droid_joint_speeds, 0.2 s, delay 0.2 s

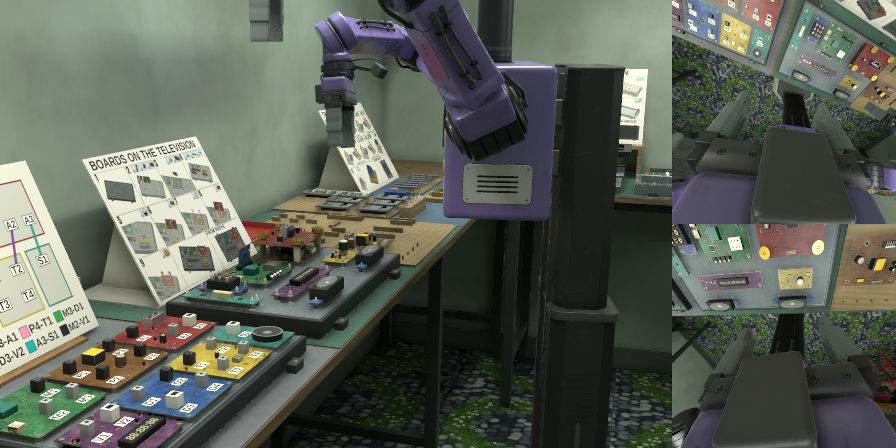R joints 134 62 70 132 -24 -103 105, 333 -162 1082, -7 15 -99, -12 -98 -14, 94. L joints 153 41 66 93 10 -139 102, 407 195 1287, 0 0 -100, 0 -100 0, 94. Torso joints 748. Base. Camera 133 1513 1275, 12 -97 -21, -99 -13 1

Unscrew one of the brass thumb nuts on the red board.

[-0.02, 0.00, 0.00, 0.02, -0.05, -0.12, 0.16, 0.00, -0.01, 0.01, 0.00, 0.01, -0.01, 0.01, 0.00, 0.00, 0.003, 0.000, 0.000, 0.00]
